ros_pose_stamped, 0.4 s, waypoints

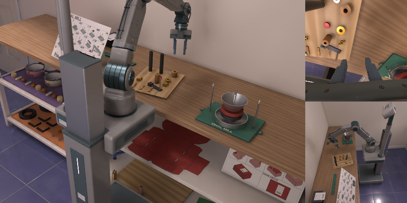R 550 2 207, -23 -16 -96, 49 -87 2, 40. Base. Camera -876 -844 929, 69 49 -53, 60 -80 4
pose: {position: {x: 0.5500, y: 0.0019, z: 0.2072}, orientation: {x: 0.958, y: 0.251, z: -0.134, w: 0.048}}
gripper: {position: 0.0400}
base: {forward: 0.0000, left: 0.0000, turn_left: 0.000}

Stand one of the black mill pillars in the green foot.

pose: {position: {x: 0.5949, y: 0.1423, z: 0.1772}, orientation: {x: 0.977, y: 0.193, z: -0.088, w: 0.022}}
base: {forward: -0.0001, left: 0.0000, turn_left: 0.000}
